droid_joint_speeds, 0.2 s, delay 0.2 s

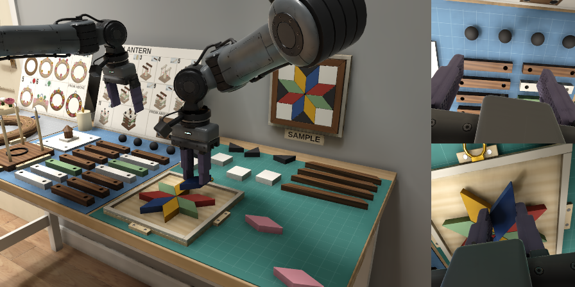R joints -5 41 -53 112 -53 -66 112, 167 -168 859, 0 0 -100, -1 -100 0, 32. L joints -22 7 -12 118 -4 -86 11, 326 186 940, 16 -2 -99, -11 -99 0, 94. Torso joints 788. Base. Camera -453 -603 1219, 80 49 -35, 52 -85 -1

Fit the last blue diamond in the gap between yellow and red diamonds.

[0.06, 0.01, -0.15, -0.14, 0.31, 0.08, -0.21, 0.77, 0.00, 0.00, 0.00, 0.00, 0.00, 0.00, 0.00, 0.00, 0.000, 0.000, 0.000, 0.00]
